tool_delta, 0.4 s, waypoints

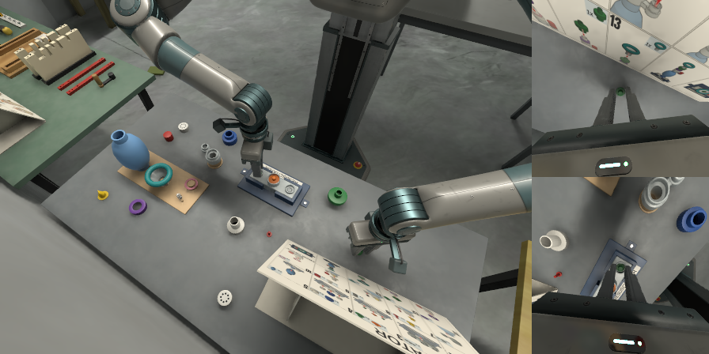R -39 650 419, 0 100 0, 16 0 99, 20. L 239 692 185, 0 100 0, -99 0 -10, 23. Base. Camera 713, -2 86 52, 100 2 0

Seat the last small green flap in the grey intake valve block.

R500501495500500500500 L499500501500500500477 B500500500
